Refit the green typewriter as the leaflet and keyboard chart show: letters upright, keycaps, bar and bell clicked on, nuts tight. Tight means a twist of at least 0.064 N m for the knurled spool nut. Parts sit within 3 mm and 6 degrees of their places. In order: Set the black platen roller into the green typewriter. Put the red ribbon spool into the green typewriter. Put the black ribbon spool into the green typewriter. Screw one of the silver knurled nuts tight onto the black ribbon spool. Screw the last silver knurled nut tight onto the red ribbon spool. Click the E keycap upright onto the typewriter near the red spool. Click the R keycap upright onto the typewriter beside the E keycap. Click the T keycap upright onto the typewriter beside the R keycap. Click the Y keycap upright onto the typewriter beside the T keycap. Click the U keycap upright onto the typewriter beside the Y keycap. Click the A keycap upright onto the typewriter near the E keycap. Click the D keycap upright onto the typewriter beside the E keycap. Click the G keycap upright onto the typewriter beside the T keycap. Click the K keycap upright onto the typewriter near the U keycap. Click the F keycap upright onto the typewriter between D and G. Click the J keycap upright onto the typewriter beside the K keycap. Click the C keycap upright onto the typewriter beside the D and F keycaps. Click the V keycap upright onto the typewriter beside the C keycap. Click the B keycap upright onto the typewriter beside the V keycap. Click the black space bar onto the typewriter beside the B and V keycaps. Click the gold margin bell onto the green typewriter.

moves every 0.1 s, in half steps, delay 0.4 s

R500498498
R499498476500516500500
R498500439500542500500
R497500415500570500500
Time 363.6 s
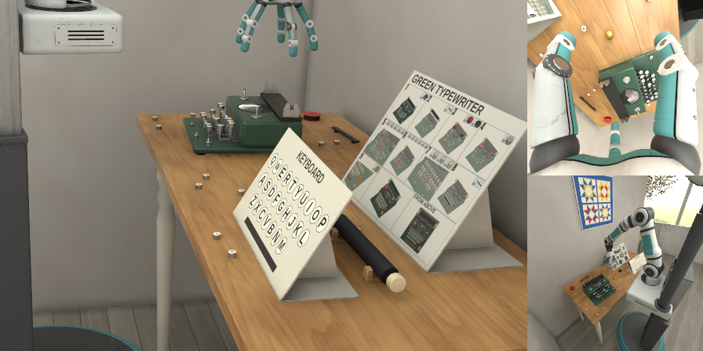C519 R511574693500600500457500590158t500410647i585472647m553573647r447573647l415472647e432450673

R498498410500590500500
R498498412500600500500
R498498412500602500500
R498498412498602500500
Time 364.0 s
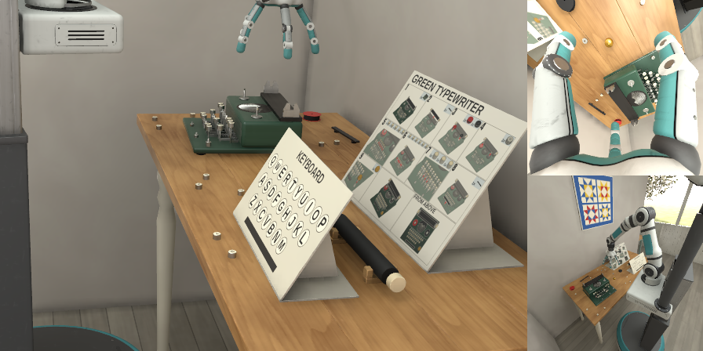C519 R511574685500600500477500597158t500410647i585472647m553573647r447573647l415472647e432450671

R496498413498604500500
R497500415500604500500
R499500414500602500500
R499498416498586500500
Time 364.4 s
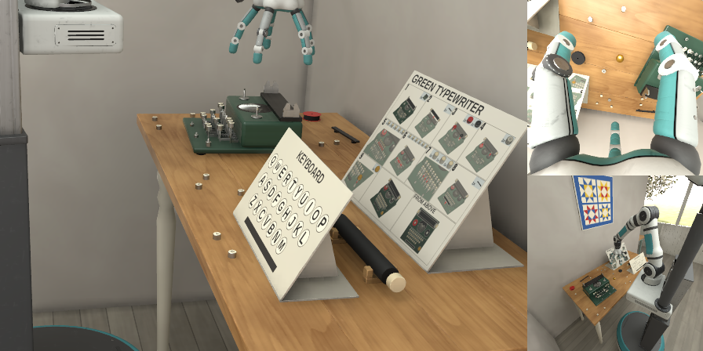C519 R511574669500600501541499591158t500410647i585472647m553573647r447573647l415472647e430449666

R498498420498564500500
R497498443498536498500
R498498474498514498500
hold
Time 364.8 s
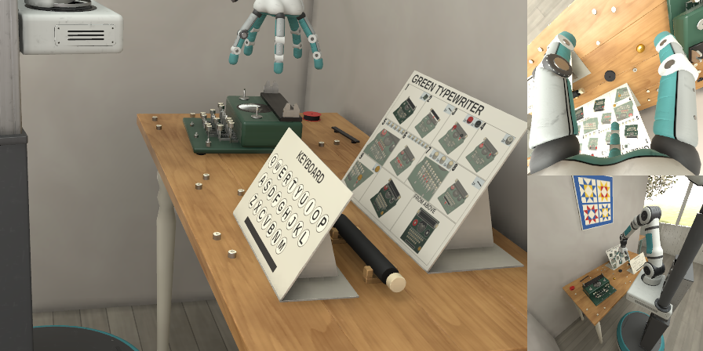C519 R511574648500600501596500528158t500410647i585472647m553573647r447573647l414472647e431449660

hold
hold
hold
hold
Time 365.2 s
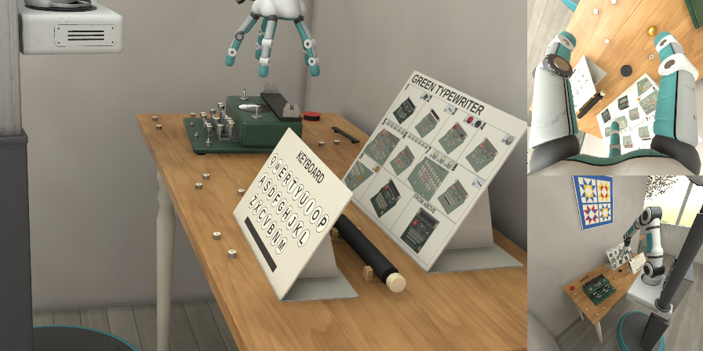C519 R511574638500600500600500505158t500410647i585472647m553573647r447573647l414472647e432450657

R496498501
hold
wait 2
B504503494
R498498498 B515509479
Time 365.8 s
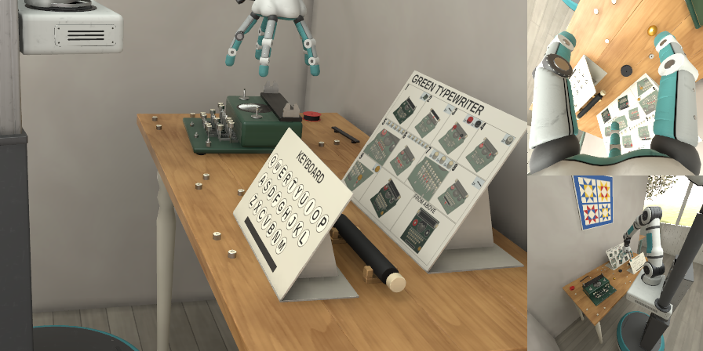C519 R511574638500600500600500505158t500410647i585472647m553573647r447573647l414472647e431450657

B527516462
B535520452
B535521451
B528517461
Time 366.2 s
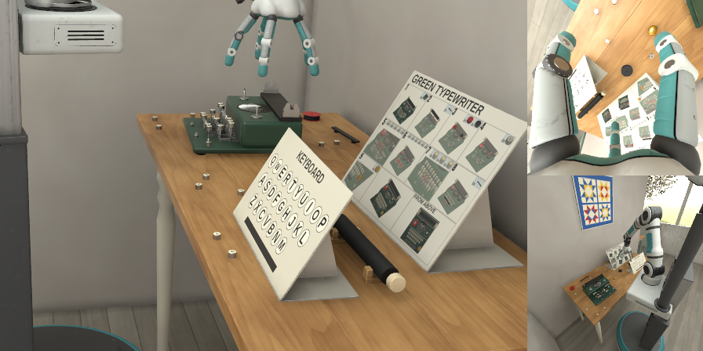C519 R510574637500600500600500504158t500410647i585472647m553573647r447573647l414472647e432450657

B515509478
hold
R492498492502500499500
hold
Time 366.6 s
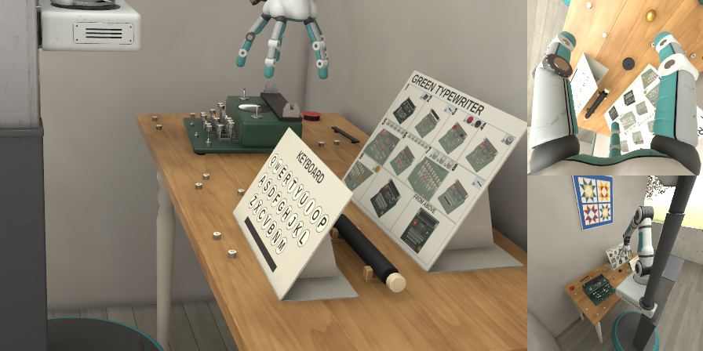C519 R517574634500600499600500490158t500410647i585472647m553573647r447573647l414472647e440450664

R503500503
hold
hold
hold
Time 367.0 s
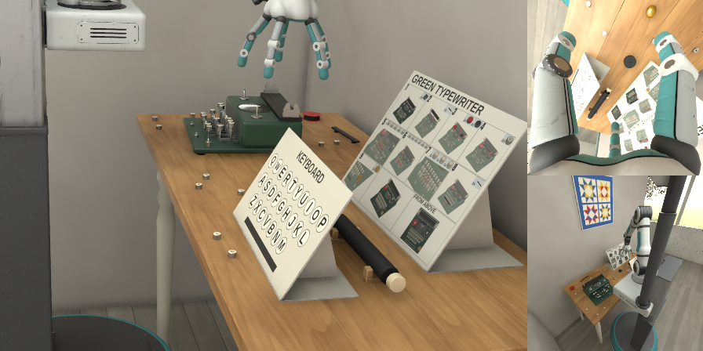C519 R516574632500600500599500488158t500410647i585472647m553573647r447573647l414472647e442449665

hold
hold
hold
Re494508502
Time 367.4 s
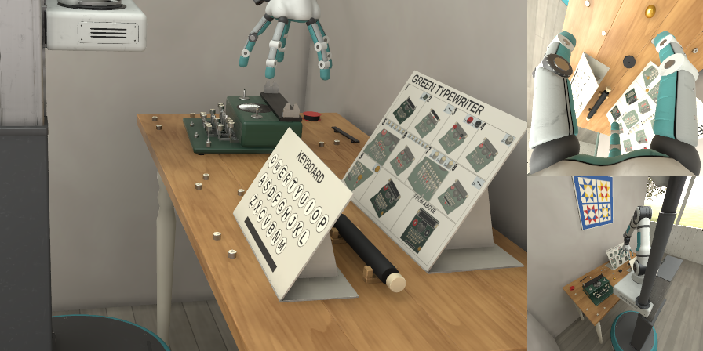C519 R517574633500600500599500488158t500410647i585472647m553573647r447573647l414472647e443450665

R498496501e489514505
Re485520506
Re485522506
Re485526506
Re483530507
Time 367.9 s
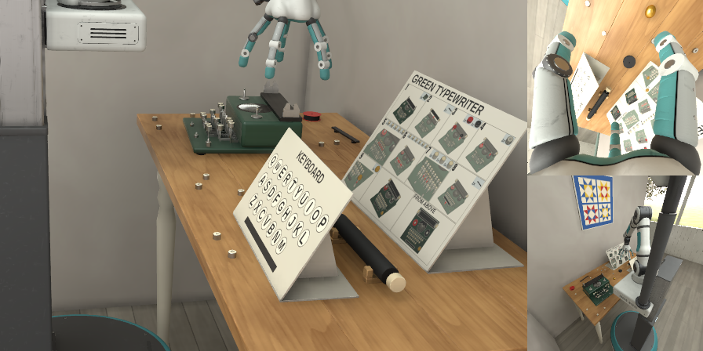C519 R517574633500600500599500488158t500410647i585472647m553573647r447573647l414472647e442450665

Re482534508
Re482536508
Re482536508
Re483536507
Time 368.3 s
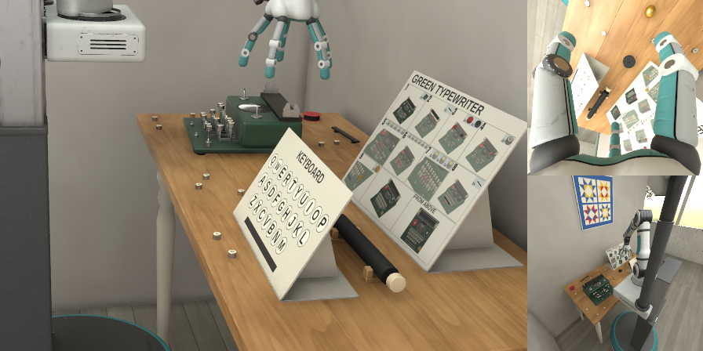C519 R517574633500600500599500488158t500410647i585472647m553573647r447573647l414472647e439455667

Re483536507
Re485536506
Re487534505
R497500499e489530505
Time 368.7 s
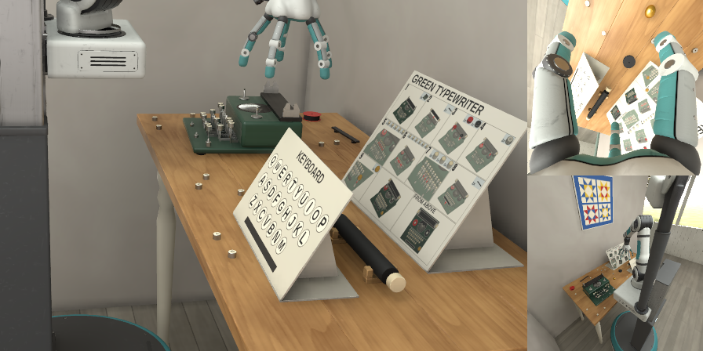C519 R517574633500600500599500488158t500410647i585472647m553573647r447573647l414472647e435462669

Re493526503
Re494522502
Re496516502
hold
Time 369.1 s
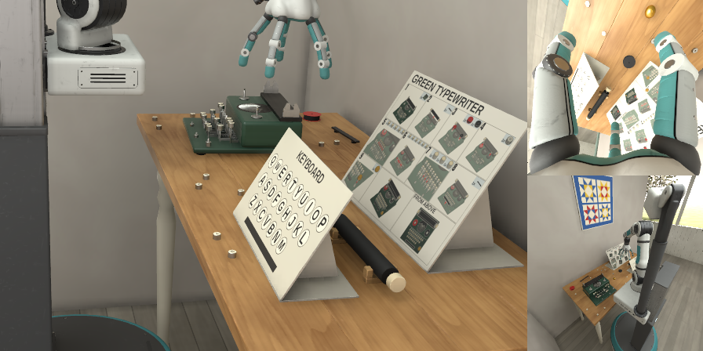C519 R517574633500600500599500488158t500410647i585472647m553573647r447573647l414472647e431470670

R500500500
hold
hold
hold
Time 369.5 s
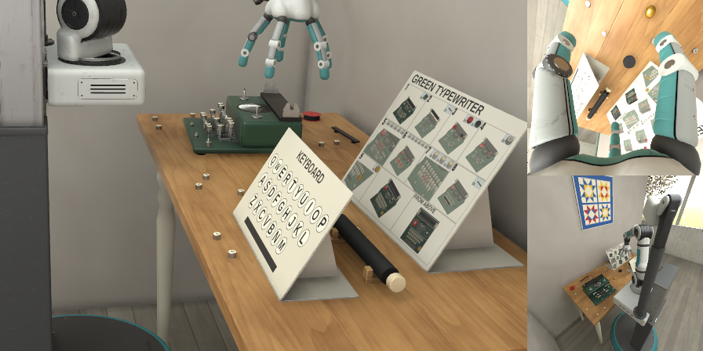C519 R517574633500600500599500488158t500410647i585472647m553573647r447573647l414472647e430475671

Ri501500499l499500499
Ri508497496l492497496
Ri516495491l484495491
Ri520494489l480494489
Ri518494489l483494489
Ri513496490l487496490
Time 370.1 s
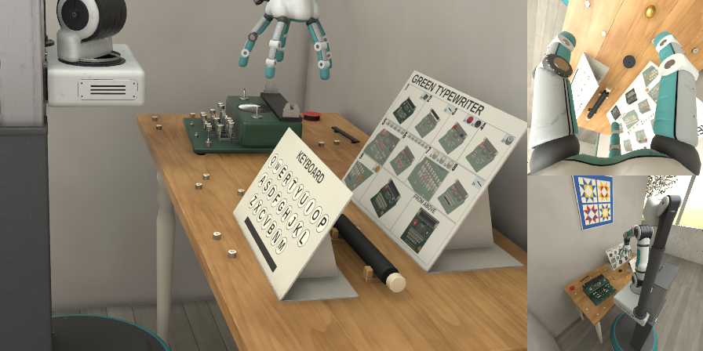C519 R517574633500600500599500488158t500410647i586472647m553573647r447573647l414472647e430475671

hold
hold
Ri504499496l496499496
R506494493500504500500t500503500i503499497m498497500r502497500l497499497
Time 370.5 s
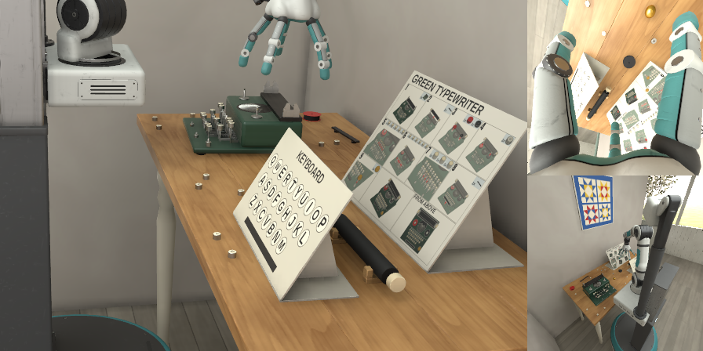C519 R517574633500600500599500488158t500410647i606466635m553573647r447573647l394466635e430475671

R520480481500510500500t500507500m496495500r504495500
R542484465500528500500t500509500m495493500r505493500
R564512447499560503500t500510500m494492500r506492500
R579538434498588505500t500509500m494492500r506492500
R582552431497602503500t500507500m494491500r506491500
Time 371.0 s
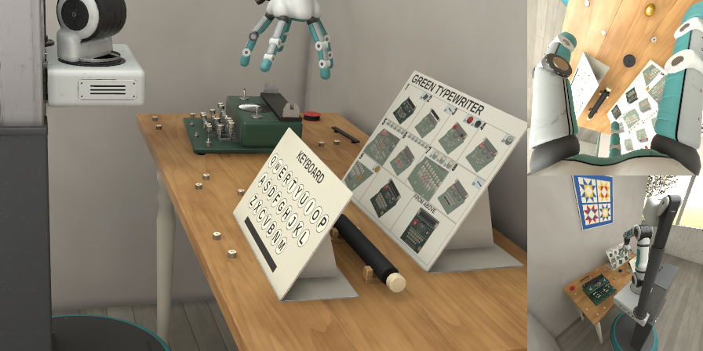C519 R518573632500600500599500486158t500412647i610464632m551571647r449571647l390464632e430475670

R576556427494606502500t500505500m494491500r506491500
R565558423493608503500t500505500m494491500r506491500
R555560418492608501500t500506500m493491500r506491500
R545560412491608499500t500507500m493491500r507491500
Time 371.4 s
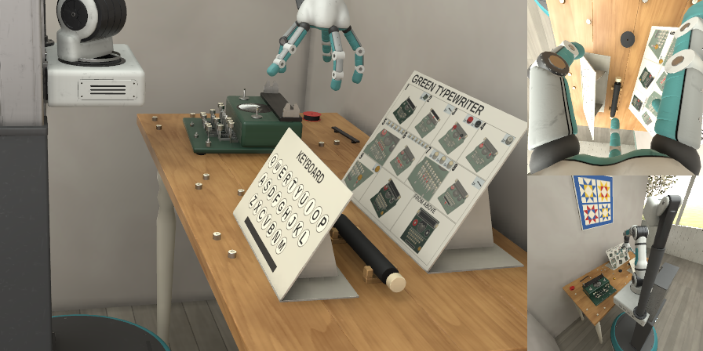C519 R533577620497600500580502440135t500424647i611464631m544561647r456561647l390464631e444480663

R532558406489608500500t500508500m493491500r507491500
R522558402489608500500t500508500m493491500r507491500
R512558399489608500500t500508500m493491500r507491500
R507560399487608501500t500508500m493491500r507491500
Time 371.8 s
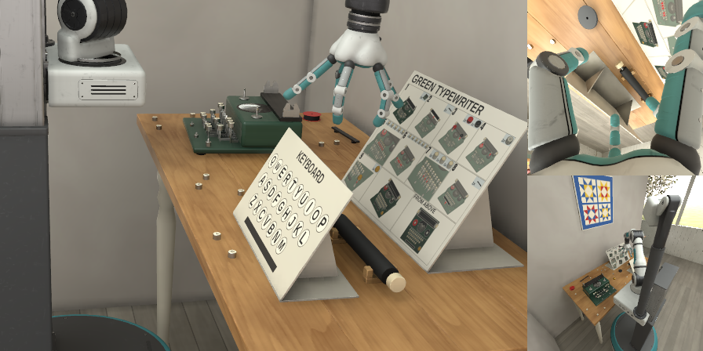C519 R547590603494600499511500401113t500431647i611464631m537550647r463550647l389464631e463495651

R504562405487600501500t500508500m497495500r503496500
R501566415487584501500t500509500m497496500r503496500
R498564434489562500500t500510500
R498558460493534499500t500504499m499498499r501498499
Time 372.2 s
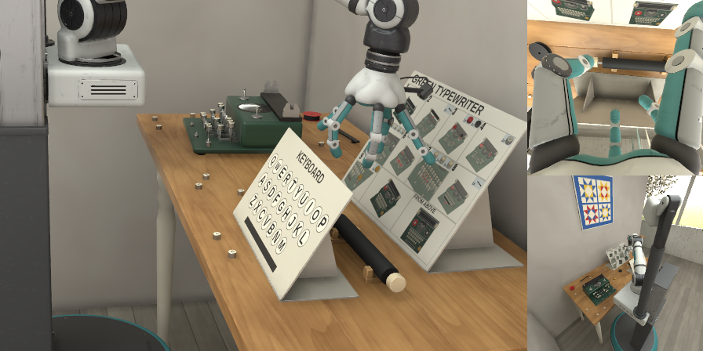C519 R551603582490600498436492424088t500441647i611464631m529540647r471540647l389464631e474513639

R499540483497512497500t500506498i501500499m496494498r504494498l499499499
R500516494t500502500i502499498m500499500r500499500l498499498
Rt500504500
R498498501500500500500m499499500r501499500
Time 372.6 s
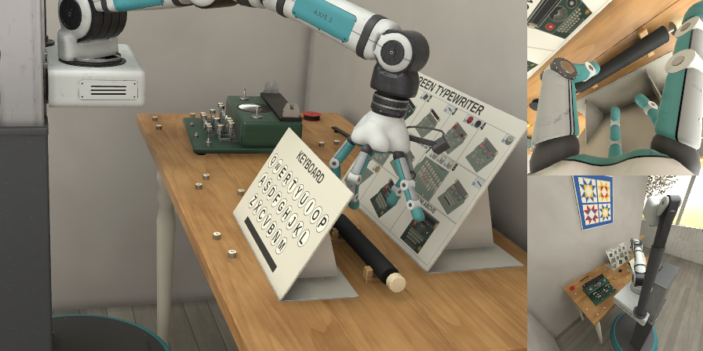C519 R552617565488599497405487471073t500453647i611464631m525535647r475535647l389464631e479535628

Rt500508498i499500501m496494498r505494498l502501501
Rt500501500i502500498m501501500r500501500l499500499
R495498504l498499498
R492502508m503504501r497504501l497499498
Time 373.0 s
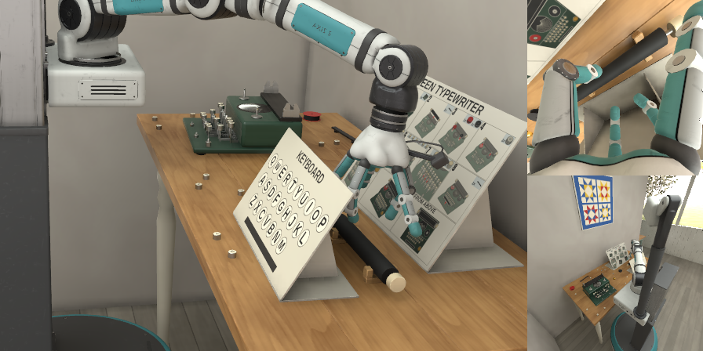C519 R552621564488599497404488473068t500456646i611464631m524533647r476533647l388464630e480540626

R494520507i503499497l496499496
R496554506l498500498
R497574503
R498566501
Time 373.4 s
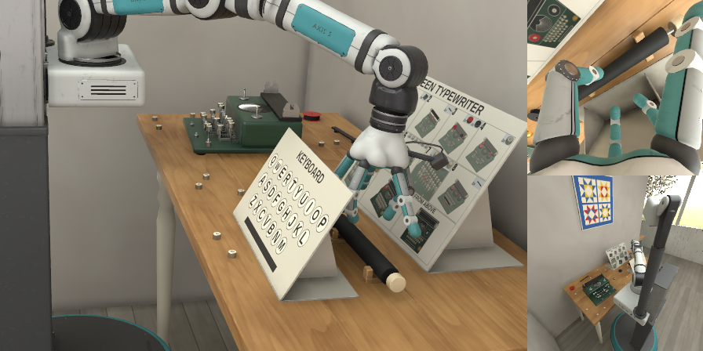C519 R552622564488599497404488473066t500459646i611464631m524533646r476533646l390464631e480540626

R498544501i502499498
R498524501
R498510501
Ri500500499
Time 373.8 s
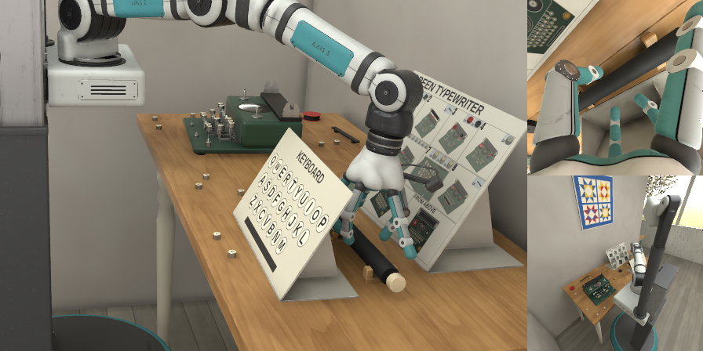C519 R552634565488599497404488473067t500458646i612464630m525534646r476534646l387464629e480543626

hold
hold
Ri502499498
Ri502499498
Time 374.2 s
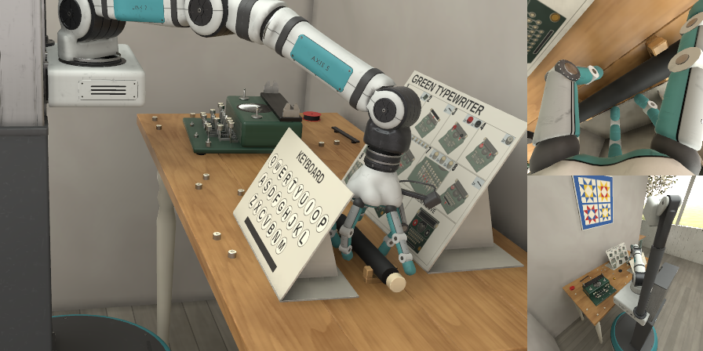C519 R552639565488599497404488473067t500458646i613463629m525534646r476534646l387464629e481548626

hold
R497496503i504499496
Ri504499496
hold
hold
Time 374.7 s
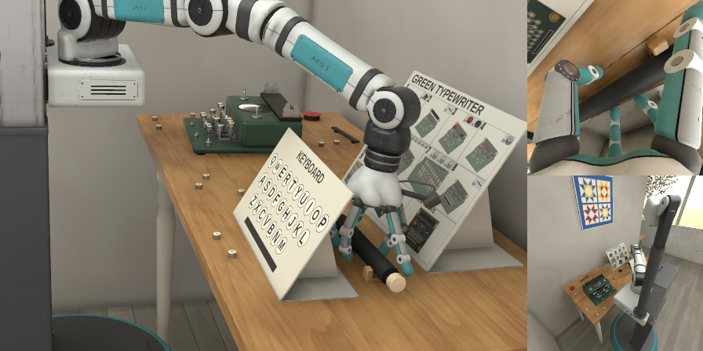C519 R552639565488599497404488473067t500458646i610464632m525534646r476534646l387464629e481548626

Rt500502500i503499497m498498500r501498500
Rt500506500m496495500r504495500
Rt500509500m494492500r506492500
Rt500510500m493491500r507491500
Rt500511500i502499498m493491500r507490500
Rt500511500m493491500r507490500
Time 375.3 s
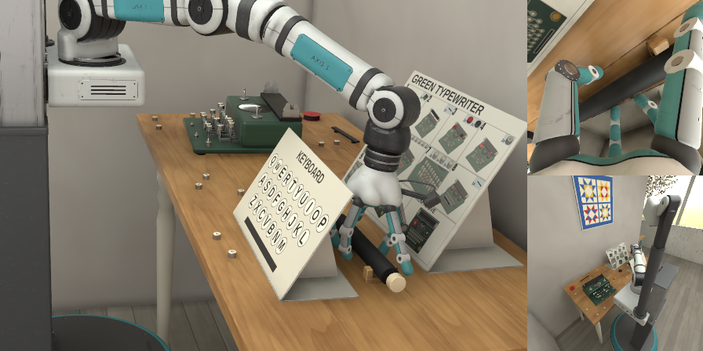C519 R552639565488599497404488473067t500458646i610464632m524533646r476534646l387464629e481547626

Rt500511500m493490500r507490500
Rt500502499m499498499r501498499
Rt500508495i499500500m496494495r504494495l504501503
Rt500517489i497501503m491488490r509487490l506502505
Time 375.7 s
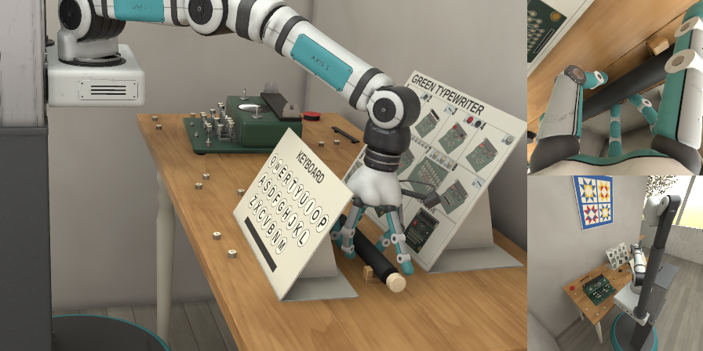C519 R552639565488599497404488473044t500470646i611464631m517524647r483524647l387464629e481547626

Rt500523485i494502505m489484488r512483488l506502505
Ri494502505m490485490l506502505
Rt500522487i494502504m490484491r510484490l506502505
Rt500521488i495502504m491484491l506502504
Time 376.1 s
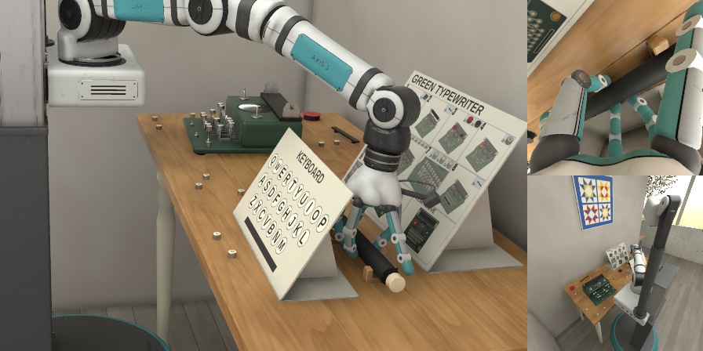C519 R552639565488599497404488473031t500476646i611464631m513519646r487519646l388464630e481547626

Ri496502503r509483490l506502504
Ri495502503l507502504
Ri498501501l507502504
R496484506i498501501l507502504
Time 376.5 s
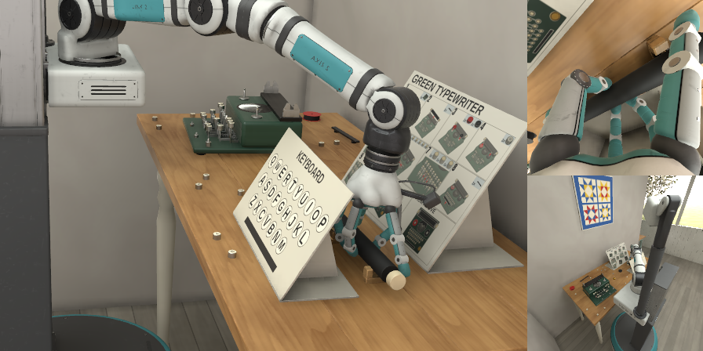C519 R552639565488599497404488473026t500478644i603466637m511518644r489518645l395466636e481547626

R494462518i496501502l506501503
R490446539i495501503r509483490l505501503
R486444569i495501503l504501502
R482450590t500522487i496501502m492484490
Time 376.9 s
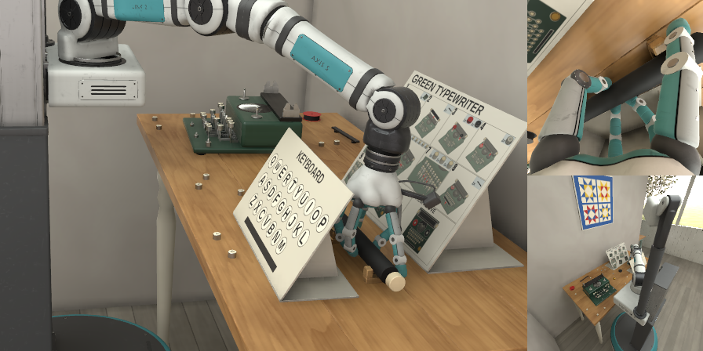C519 R552639565488599497404488473026t500478644i598468641m511517645r489517645l403469641e481547626

R476456608
R474462619
R475468626i498501501r508483490
R474472628
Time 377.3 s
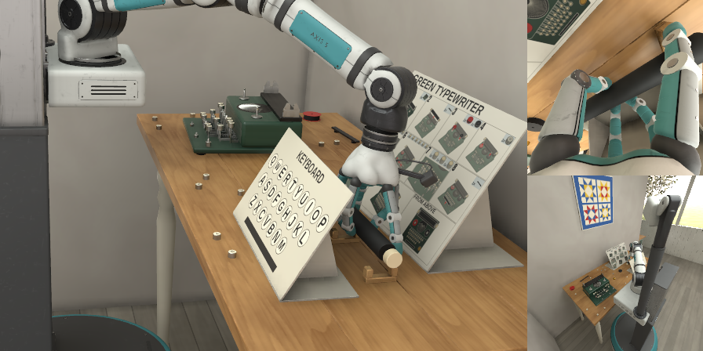C519 R550630573488599497404488473026t500478645i594469643m511517645r489517645l409470644e479532630

R474472628
R474472628
R474472628
R476472627
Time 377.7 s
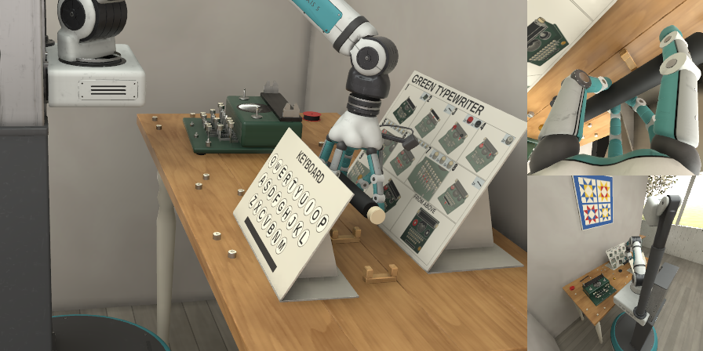C519 R545623598489599496404488473026t500478645i591470644m511517644r489517645l410471645e475510643

R476472627503496501500i499500500m493483491
R475474626503486501500
R474474624506456500500
R476474619511424500500
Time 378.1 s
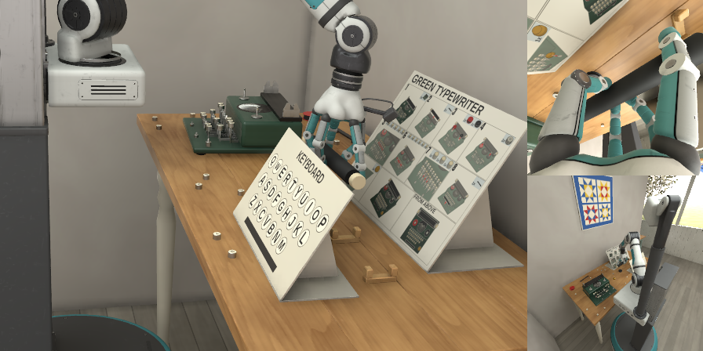C519 R540618626489599496404488473026t500478645i590471645m511517644r488517645l410471645e468497657

R477476611511404500500
R480478606513396499500
R479478604513392501500m493483490r507482490
R478478603511392500500
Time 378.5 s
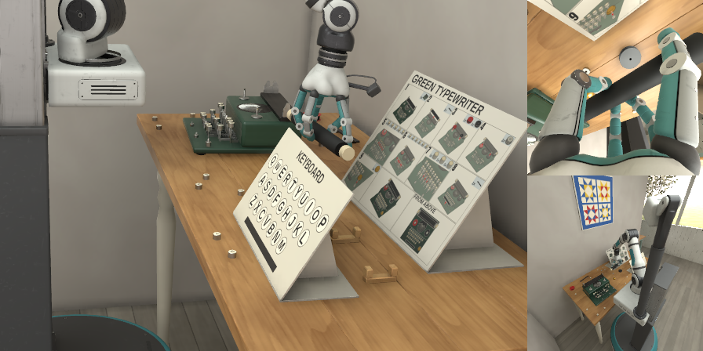C519 R535612653489599496410489459026t500478645i589471645m512517645r488517645l410471645e461488670

R480478602510392498500
R481476604510392498500
R481478604508392499500
R481478604508392499500
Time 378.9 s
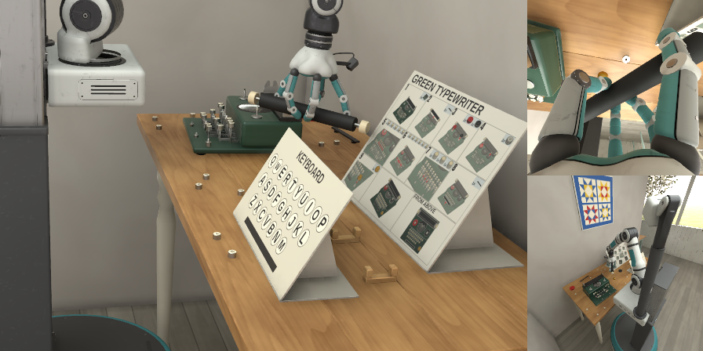C519 R530608677492600497463494407026t500478645i589471645m512517645r488517645l410471645e454484679

R478478603508392499500
R480478602506392498500
R480482602506392498500
R479488604506396498500
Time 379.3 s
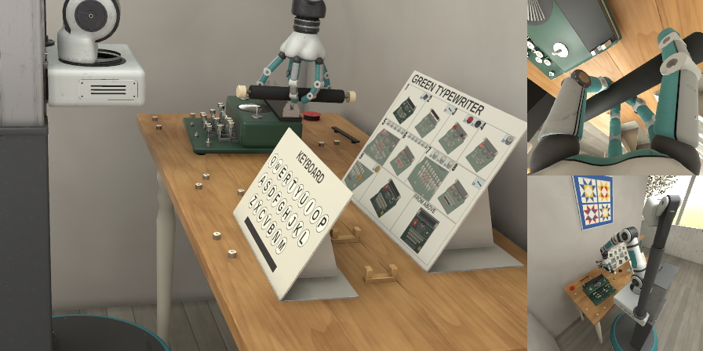C519 R526604699496600498542500409026t500478645i589471645m512517645r488517645l410471645e448481686

R480498602504414498500
R480508593501434497500
R487522562502462499500
R492532532502486499500
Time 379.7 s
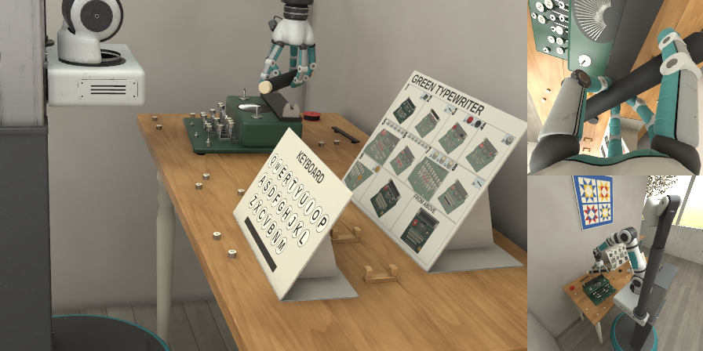C519 R521600722498600499595501468026t500478645i589471645m512517645r488517645l410471645e444480692

R498522510t500522486m494483490r506482490
hold
hold
hold
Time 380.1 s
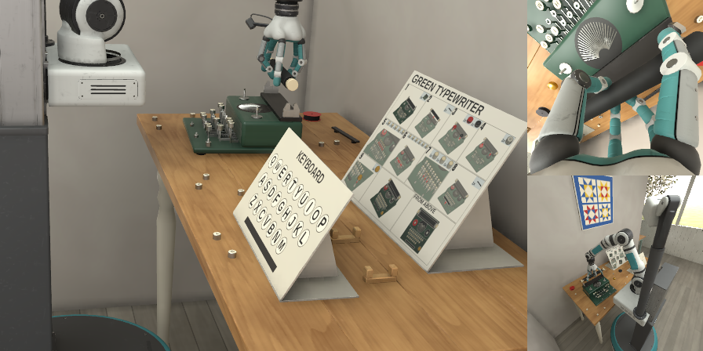C519 R518603742500600499598500518026t500478645i589471645m512517645r488517645l410471645e445482699

hold
hold
R498498496
R500498494
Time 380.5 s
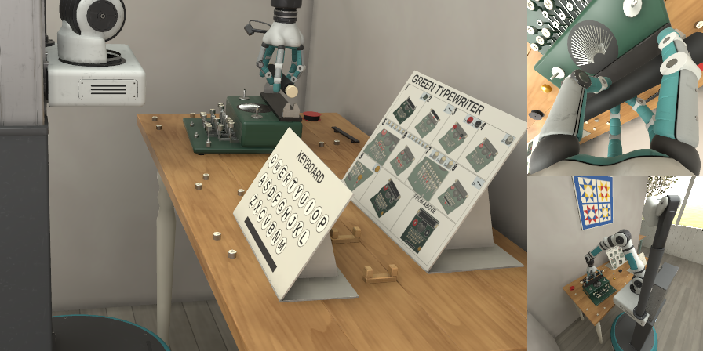C519 R518606743500600499598500519026t500478645i589471645m512517645r488517645l410471645e447483701

hold
hold
hold
R501508493
R505520487500498500500
